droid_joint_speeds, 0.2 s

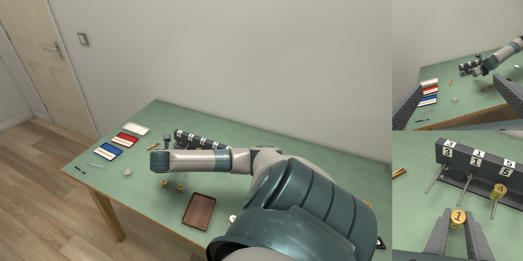R joints 16 52 -34 109 7 -100 -81, 533 -565 64, 26 -66 -70, -93 -38 1, 25. L joints 56 25 -32 96 103 -72 139, 641 -7 436, 0 -95 -30, -100 2 -4, 128. Torso joints 807. Camera 105 -72 745, 44 -65 -62, -83 -56 0

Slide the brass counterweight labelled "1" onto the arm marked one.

[0.04, -0.01, 0.00, -0.07, 0.01, 0.04, -0.03, 0.90, 0.00, 0.00, 0.00, 0.00, 0.00, 0.00, 0.00, 0.00, 0.000]
